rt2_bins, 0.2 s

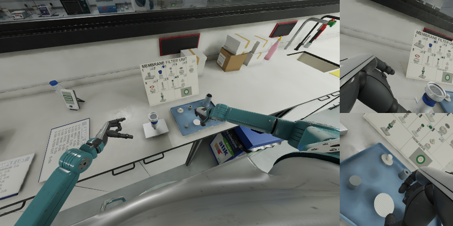R 430 -340 46, 0 0 -100, 100 0 0, 31, tips 15 15 107, 16 78 108, 6 43 74. L 435 81 174, 17 -85 -50, -98 -19 0, 72, tips 15 12 123, 16 -106 124, 6 -44 74. Base. Camera 92 -25 653, 59 -20 -78, -33 -95 0

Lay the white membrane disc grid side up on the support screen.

0 128 132 121 128 128 128 174 128 128 128 128 128 128 128 128 128 128 128 128 128 128 128 65 128 128 128 128 128 128 128 128 128 128 128 128
